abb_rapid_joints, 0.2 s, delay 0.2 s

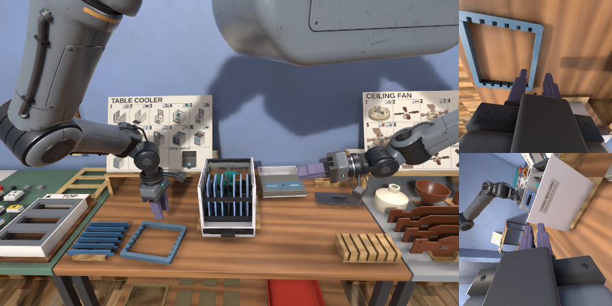R joints -38 47 -26 107 -12 27 63, 222 -147 216, 51 82 -25, 36 -47 -80, 10. L joints 23 36 -52 75 -57 -39 152, 402 252 72, 2 -6 -100, 83 -56 5, 32. Torso joints 682. Base. Camera -309 277 608, 84 -32 -44, -36 -93 -3
T_ROB_R: MoveAbsJ [-38.0,47.1,-25.5,106.7,-12.1,26.7,63.2], vmax, fine, tool0;
T_ROB_R: g_MoveTo 9.8;
T_ROB_L: MoveAbsJ [22.8,35.9,-51.8,74.7,-57.1,-39.0,152.5], vmax, fine, tool0;
T_ROB_L: g_MoveTo 32.1;
Set_torso [682.1];
Set_base [0.0,0.0,0.0];

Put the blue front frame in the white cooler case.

T_ROB_R: g_MoveTo 9.9;
T_ROB_L: MoveAbsJ [23.8,33.5,-52.7,71.8,-57.7,-42.5,154.1], vmax, fine, tool0;
Set_base [-0.1,0.0,0.0];
